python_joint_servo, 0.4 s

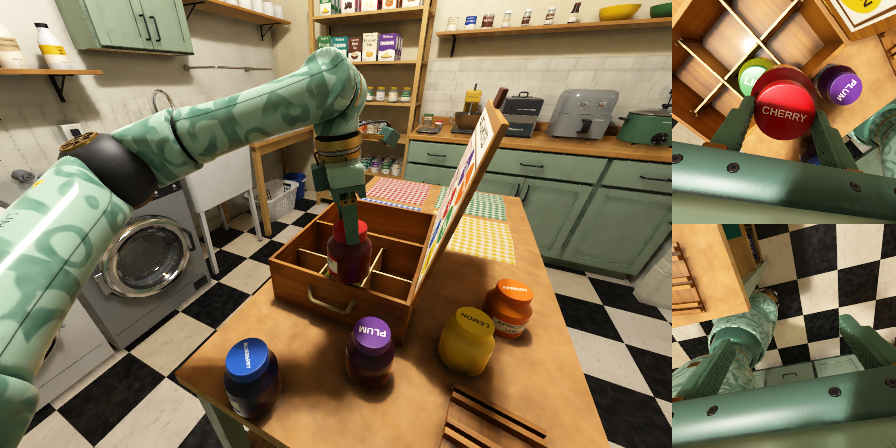R joints 18 127 13 125 164 -103 67, 349 -342 236, -5 0 -100, 0 -100 0, 110. L joints 120 38 -84 90 147 -122 40, 547 178 228, 7 -11 -99, -84 -55 0, 60. Torso joints 231. Base. Head 25 30. Camera 196 38 449, 79 37 -50, 42 -91 0
right.servo_j([0.319, 2.212, 0.218, 2.183, 2.858, -1.795, 1.166])
right.gripper.move(0.110)
left.servo_j([2.091, 0.659, -1.466, 1.572, 2.558, -2.136, 0.706])
left.gripper.move(0.060)
torso.move(0.231)
base.move(0.000, 0.000, 0.000)
head.move(0.435, 0.522)

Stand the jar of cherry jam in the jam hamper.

right.servo_j([0.321, 2.210, 0.217, 2.184, 2.859, -1.796, 1.166])
left.servo_j([2.074, 0.487, -1.494, 1.134, 2.454, -2.139, 0.679])
left.gripper.move(0.049)
